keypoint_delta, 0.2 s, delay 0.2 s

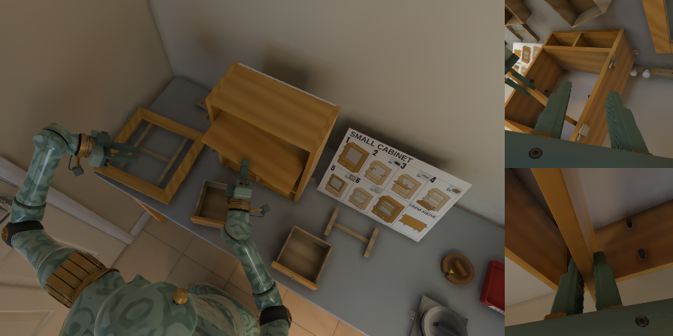R -29 872 416, 11 -9 99, -18 98 11, 12. L -375 847 436, 75 65 13, -38 25 89, 36. Base. Camera 1181, -1 91 42, 100 1 0

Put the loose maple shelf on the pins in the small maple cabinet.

R529512548494520503501500499 L500500500 B500500500
